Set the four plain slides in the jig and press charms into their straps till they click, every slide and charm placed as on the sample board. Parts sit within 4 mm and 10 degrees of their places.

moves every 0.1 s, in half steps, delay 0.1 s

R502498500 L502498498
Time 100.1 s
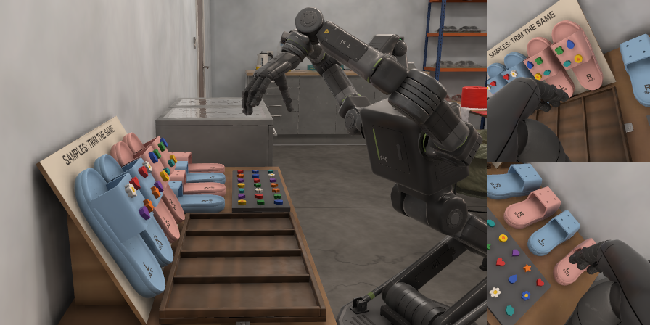C514 R524547656500600500407500464096t515488623i521606624m504606625r487607622l472604602e581517734 L515539545500600500593500536096t515512623i521394624m504394625r487393622l472396602e596529516

hold
R502496504500502500500
R501494512498504502500 L504498500
R501492520496506502500
R498492530494508502500e513516517
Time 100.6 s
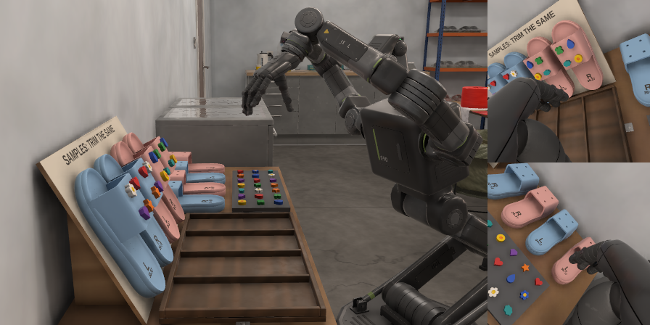C514 R523547657500600499406499465096t515488623i521606624m504606625r487607622l472604602e582518734 L515539545500600500593500536096t515512623i521394624m504394625r487393622l472396602e596529516

R497490536492510501500e516520521
R497490542492510503500e516528525
R496492548490512501500e516536527
R498496550490514501500e516542529
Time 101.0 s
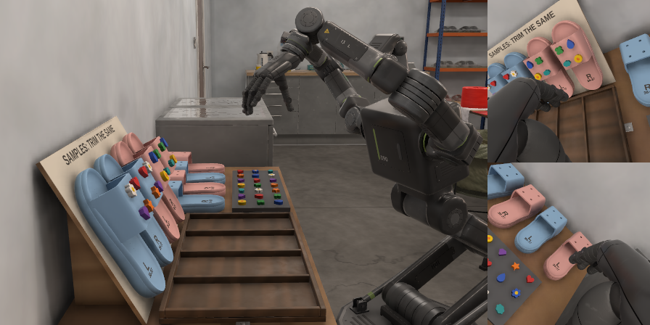C514 R522546665498600493404496472096t515488623i521606624m504606625r487607622l472604602e585523739 L515539545500600500593500536096t515512623i521394624m504394625r487393622l472396602e596528516

R498498552488514501500e514548529
R498502550486512501500e510552529
R496506548484510499500e504558526
R497510542484510497500e498560524
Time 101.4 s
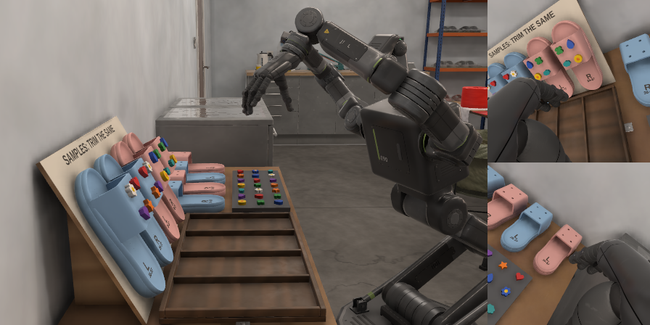C514 R521546676497598482402494482096t515488623i521606624m504606625r487607622l472604602e588534746 L515539545500600500593500536096t515512623i521394624m504394625r487393622l472396602e596529516

R495514536486508497500e491564519
R494514526486504497500e485564515
R495518516486502497500
R494518506488500497500e470558504
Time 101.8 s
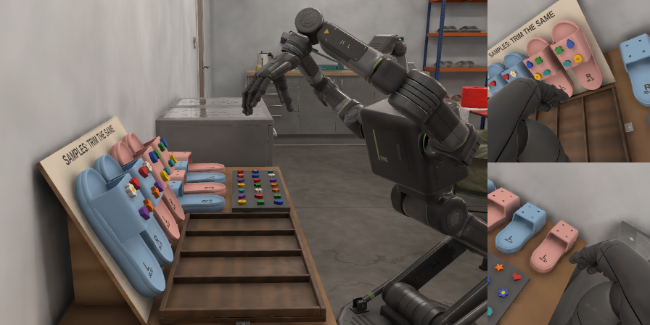C514 R519549682498596471401494487096t515488623i521606624m504606625r487607622l472604602e586548750 L515539545500600500593500536096t515512623i521394624m504394625r487393622l472396602e596529516

R492516495490496497500e460554497
R491512485492494497500e451548490
R492510475494492498500e445542486
R491504465498490500500e441536480
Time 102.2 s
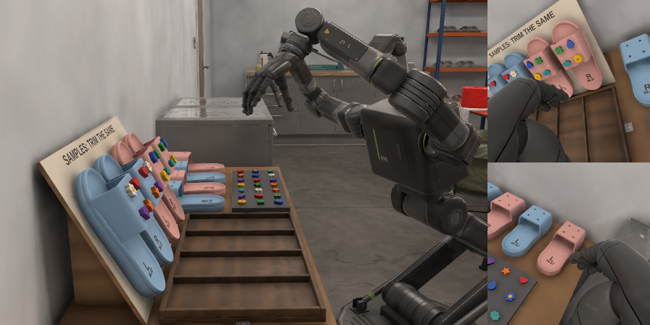C514 R517553681501593464401495484096t515488623i521606624m504606625r487607622l472604602e578560750 L515539545500600500593500536096t515512623i521394624m504394625r487393622l472396602e596529516

R493500459500490502500e438526475
R495494456502490502500e438514471
R495492456506488502500e442500470
R491490457510488505500e446492468
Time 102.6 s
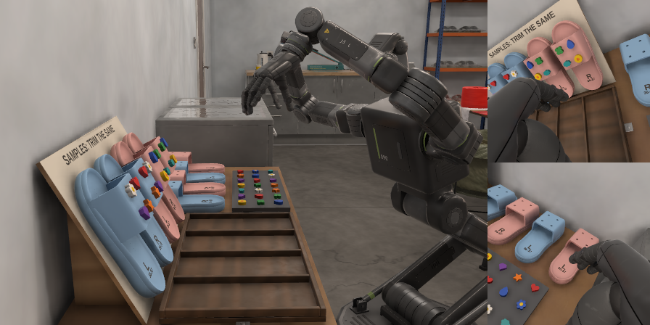C514 R515553672503593465403495477096t515488623i521606624m504606625r487607622l472604602e566565745 L515539545500600500593500536096t515512623i521394624m504394625r487393622l472396602e596528516

R489490461514490505500e448488466
R489490465518492505500e452478464
R486494471520494503500e460472467
R484498477522496504500e466474469
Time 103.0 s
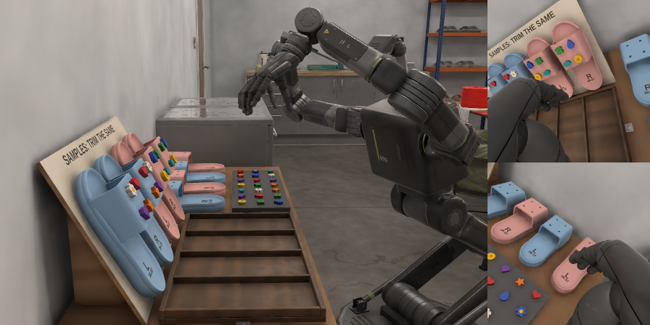C514 R512552665503597476405495469096t515488623i521606624m504606625r487607622l472604602e555562737 L515539545500600500593500536096t515512623i521394624m504394625r487393622l472396602e596529516

R481500485522496504500e472474472
R481500489522498504500e476476474
R484500495520500503500e482478479
R488498495516500503500e485484483
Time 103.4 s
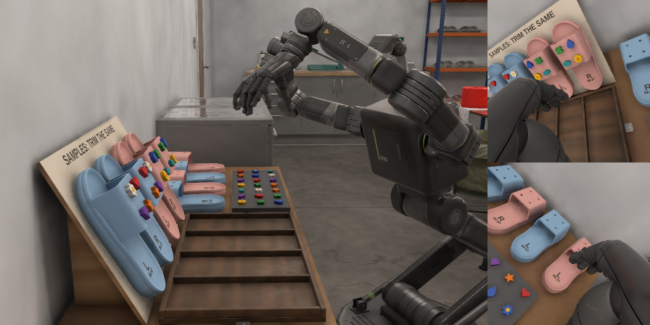C514 R508552662501600491406498467096t515488623i521606624m504606625r487607622l472604602e549557732 L515539545500600500593500536096t515512623i521394624m504394625r487393622l472396602e596529516

R492498497512500501500e491488489
R494498498510500501500
hold
hold
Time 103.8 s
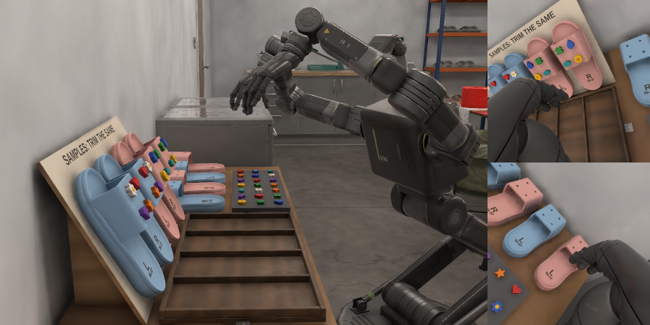C514 R506552662500600500406500467096t515488623i521606624m504606625r487607622l472604602e547554729 L515539545500600500593500536096t515512623i521394624m504394625r487393622l472396602e596528516

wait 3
R504496498
R504494498
hold
R504496498
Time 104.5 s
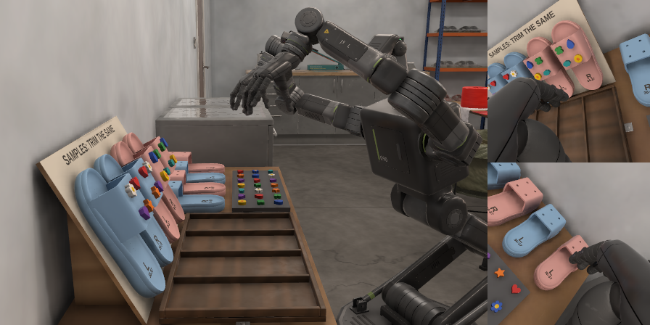C514 R506552662500600500406500467096t515488623i521606624m504606625r487607622l472604602e546554729 L515539545500600500593500536096t515512623i521394624m504394625r487393622l472396602e596529516

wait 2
B500501500
B503505497
B507513493
B511522488
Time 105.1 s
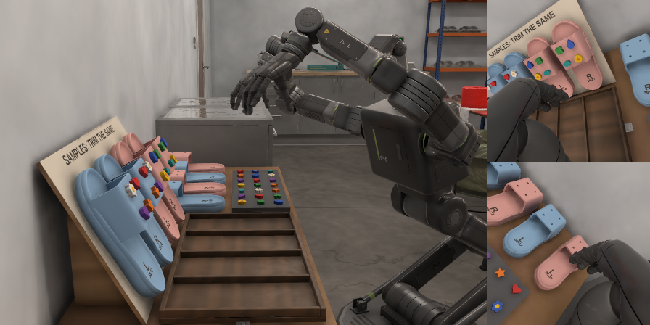C514 R506552662500600500405500467096t515488623i521606624m504606625r487607622l472604602e547554728 L515539545500600500593500536096t515512623i521394624m504394625r487393622l472396602e596529515

B515530484
B520538479
B524544476
B527549472
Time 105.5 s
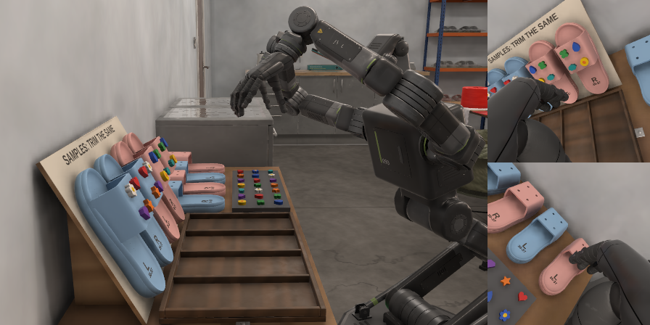C514 R506552654500600500404500472096t515488623i521606624m504606625r487607622l472604602e549553718 L509539537500600500595500531096t515512623i521394624m504394625r487393622l472396602e589529503

B529554470
B530557468
B532559467
B533560467
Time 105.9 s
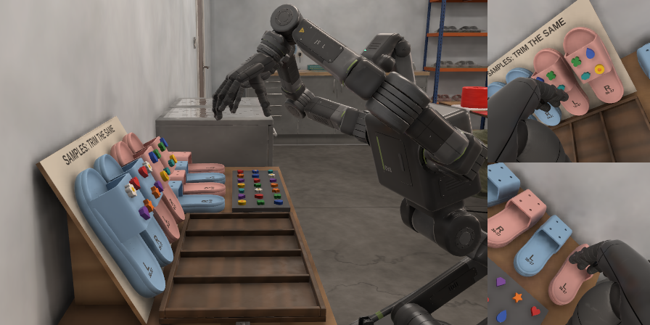C514 R505552641500600500402500481096t515488623i521606624m504606625r487607622l472604602e554554701 L497539523500600500597500523096t515512623i521394624m504394625r487393622l472396602e574529483

B532560467
B531557468
B529554470
B527550472
